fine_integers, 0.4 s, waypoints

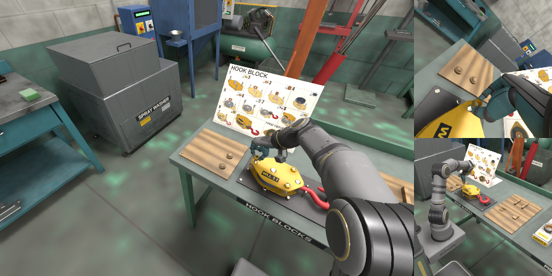R 469 270 83, 0 1 -100, 29 96 1, 6, tips 13 26 104, 13 52 105, 5 37 53. Base. Camera 9 203 589, 61 38 -70, 53 -85 0
46892,26992,8281,-4565,-31034,-94,614,1267,2596,10398,1290,5199,10496,515,3742,5306,0,0,0

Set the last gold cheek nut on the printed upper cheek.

47167,26930,7281,-4757,-31014,-91,0,1390,4159,9895,1560,3723,9920,513,3745,5299,9,-6,-1
